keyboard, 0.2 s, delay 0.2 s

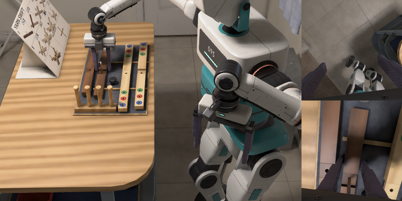R -248 1256 1715, 0 100 0, 100 0 -4, 45. L 165 966 920, 0 100 0, -89 0 46, 128. Base. Camera 1287, -2 65 76, 100 3 0

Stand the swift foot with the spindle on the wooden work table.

R> x20
